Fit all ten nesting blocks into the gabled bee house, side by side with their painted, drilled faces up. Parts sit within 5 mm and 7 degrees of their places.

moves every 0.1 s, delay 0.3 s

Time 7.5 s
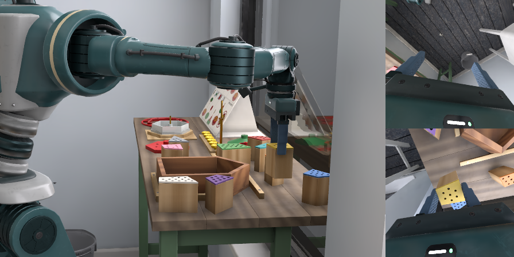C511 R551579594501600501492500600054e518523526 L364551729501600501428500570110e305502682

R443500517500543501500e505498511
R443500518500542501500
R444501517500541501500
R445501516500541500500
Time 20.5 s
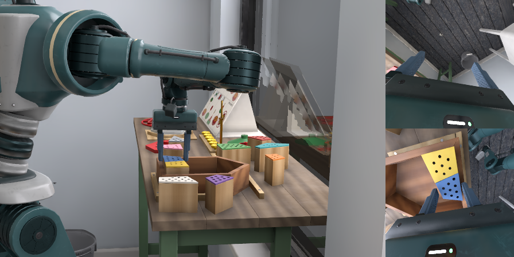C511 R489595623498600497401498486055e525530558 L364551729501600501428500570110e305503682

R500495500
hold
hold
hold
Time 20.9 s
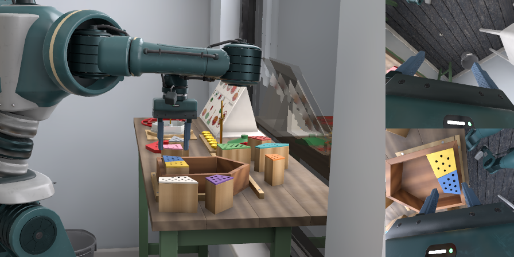C511 R489588623498600498401498486055e526527558 L364551729501600501428500570110e305503682

B500501499
B502504498
B505508496
B507512494
B509515492
B512519490
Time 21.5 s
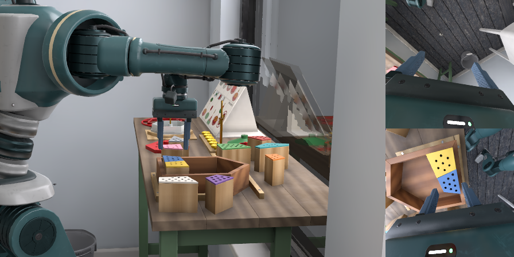C511 R488588623498600498401498487055e525526558 L365551730501600501428500570110e305503683

B514523489
B516526487
B517528486
B519530484
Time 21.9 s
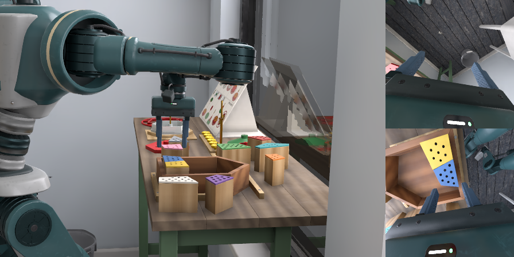C511 R487588629498600498401498489055e523526563 L366551739501600501430500572110e305503693

B520532483
B521534482
B522536482
B523537482
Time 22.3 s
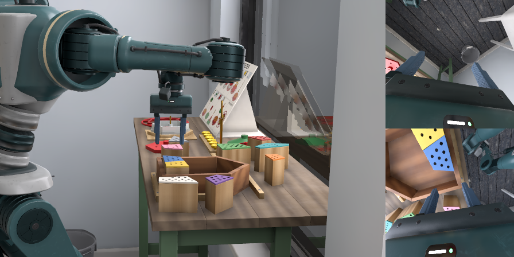C511 R485588640498600498400498494055e518526571 L370551756501600501434500575110e306503711

B523537481
B522537481
B522536481
B522535482
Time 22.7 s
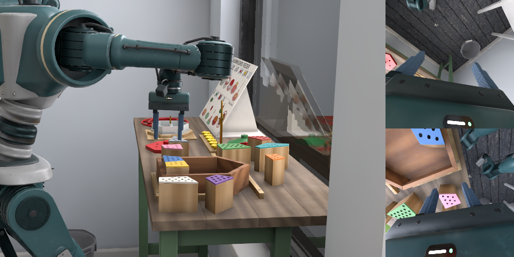C511 R484588654498600498400498499055e512526583 L375551776501600501438500579110e309503734

B521534483
B520533483
B519531484
B517528486
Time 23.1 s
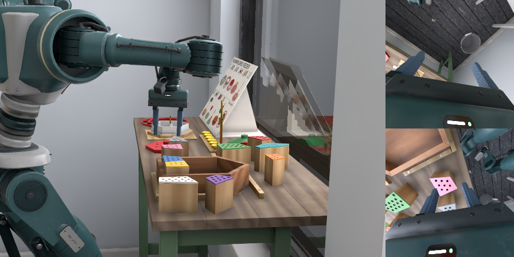C511 R483588667497600498400498505055e507526595 L381551795501600500443500582110e313503758

B516525487
B514522489
B511518491
B509515492
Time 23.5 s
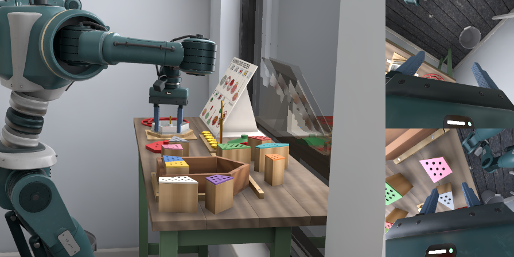C511 R482588678497600498401498510055e503526605 L387552811501600500447500585110e318503778

B507511494
B504507496
B502504498
hold
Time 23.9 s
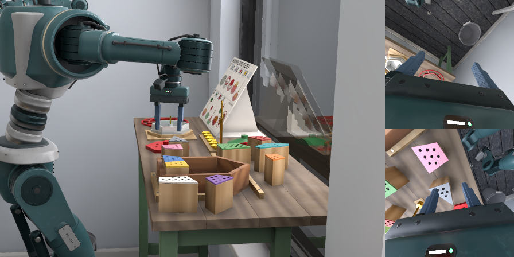C511 R483588684497600498401498513055e501526612 L391551820501600500449500586110e321503790

hold
hold
R502496500500503500515
R504492499500507500500
R510489499500516500500
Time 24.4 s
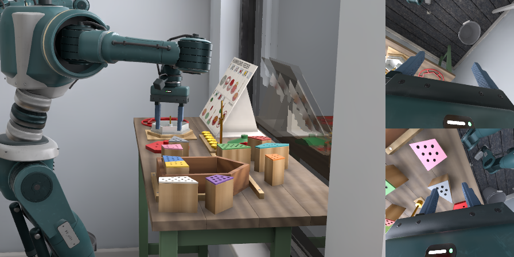C511 R483588686497600498401498513055e501526613 L392551821501600500450500586110e322503793

R517489498500527500500
R523493497500536500500
R526498496500541501500
R527500497500543501500
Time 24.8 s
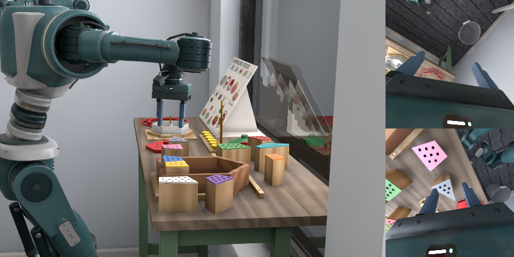C511 R485585685497600499403498526055e501525612 L392551821501600500450500586110e322503793

R528500497499543500500
R528500497499543500500e499497497
R528500496500543500500e498497495
R527500496500544500500e499498498
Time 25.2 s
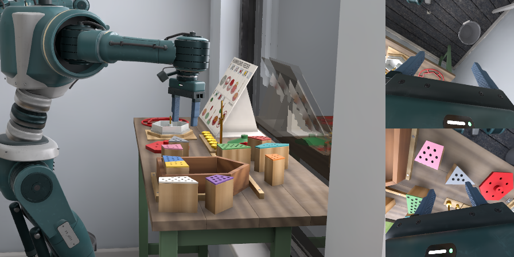C511 R496583684496600501436496577070e499525608 L392551821501600500450500586110e322503793

R528500496499544500500
R528500497499543500500
R528500497499543500500
R528500497499543500500
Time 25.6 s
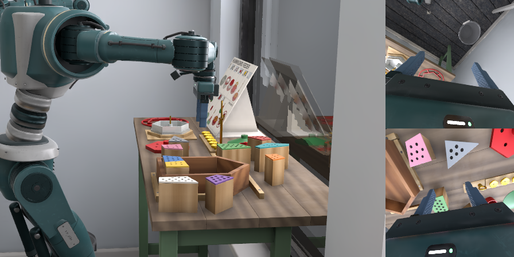C511 R509583682496600503498497600070e499524606 L392551821501600500450500586110e322503793

R528500496499543500500
R527500496499543500500
R527500496499544500500
R528500496499544500500
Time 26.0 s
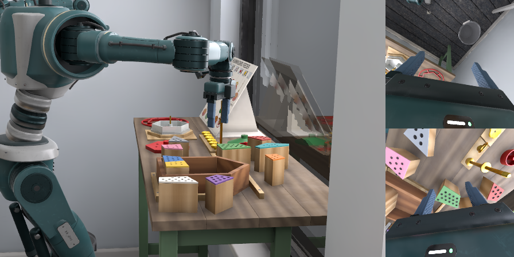C511 R521583681498600504560499580070e499525607 L392551821501600500450500586110e322503793

R528500496499543500500e503496508
R528500496499543500500
R528500497499543500500
R528501496499543500500
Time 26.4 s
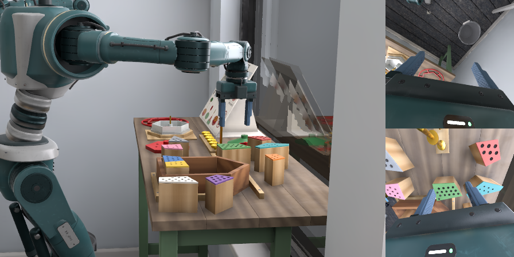C511 R534583679499600503597500524070e500525610 L392551821501600500450500586110e322503793

R528500496499543500500
R527500496499543501500
R525502496498541501500
R520509497498532500500
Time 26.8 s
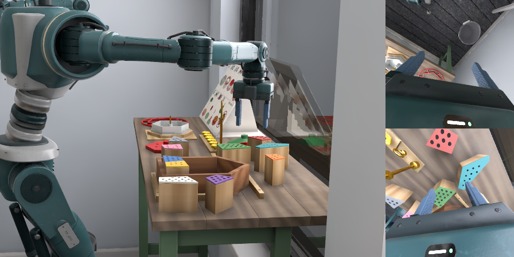C511 R546583677500600502591501459070e502525616 L392551821501600500450500586110e322503793

R515515498499523500500
R508514499500513500500
R503510500500504499500
R501505500
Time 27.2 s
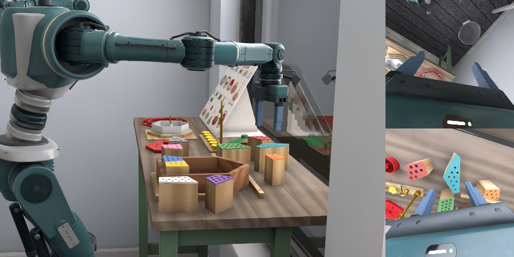C511 R557585676499600500552500415070e503526624 L392551821501600500450500586110e322503793

R500502500500500500500
R500500500
hold
hold
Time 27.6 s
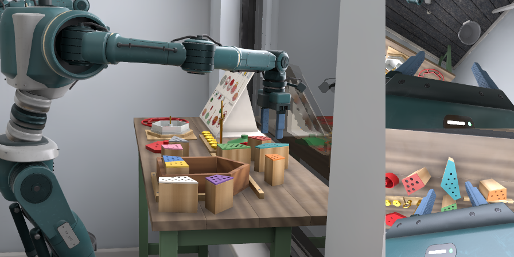C511 R560589676500600500542500409070e503528626 L392551821501600500450500586110e322503793

R499501500500500499500
R498503500
R498509500500500499500
R499515500
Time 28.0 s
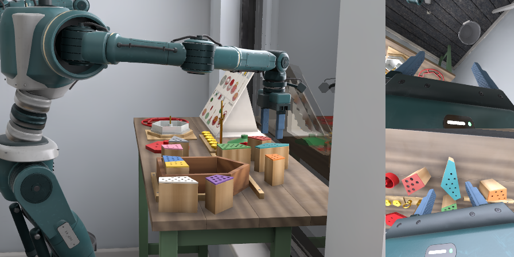C511 R559589676500600500541500409070e503528626 L392551821501600500450500586110e322503793

R499519500
R500519501
R500513500
R500507500
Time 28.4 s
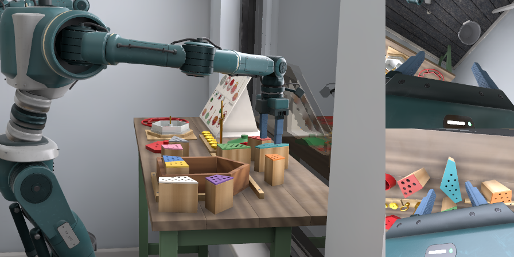C511 R559594676501600500541500409070e503529625 L392551821501600500450500586110e322503793

hold
hold
hold
R500500500500500500462
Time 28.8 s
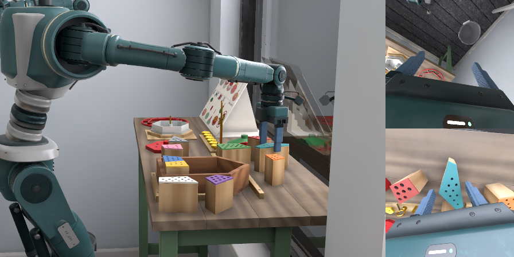C511 R559599676501600500541500409070e503532626 L392551821501600500450500586110e322503793

hold
hold
hold
hold
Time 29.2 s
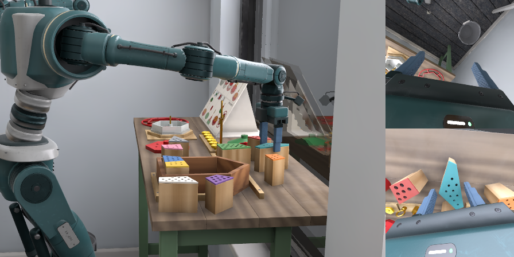C511 R559599676501600500541500409059e503532626 L392551821501600500450500586110e322503793

hold
R500498500
R500494500
R500483500
R500470500
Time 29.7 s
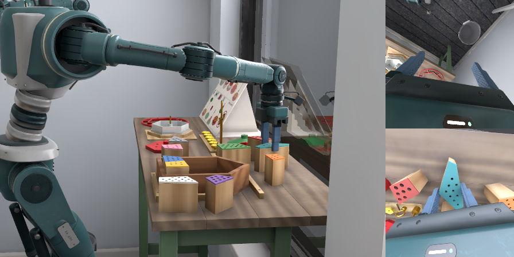C511 R559599676501600500541499409047e503532626 L392551821501600500450500586110e322503793

R500460500
R499456499500498500500
R496459495500493500500
R491465489500486500500
